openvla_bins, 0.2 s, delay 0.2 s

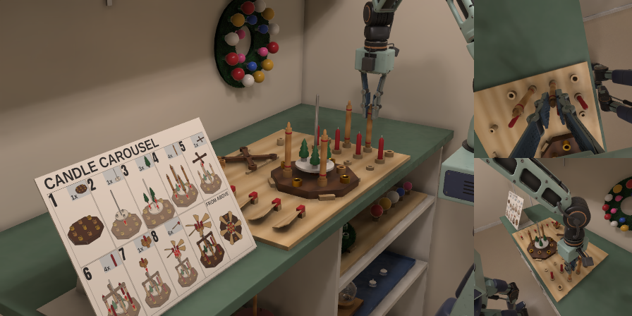R 388 -135 1834, 0 94 35, 81 21 -55, 14. Base. Camera 649, 0 -94 -35

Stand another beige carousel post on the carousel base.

127 109 118 128 128 128 0 128 128 128
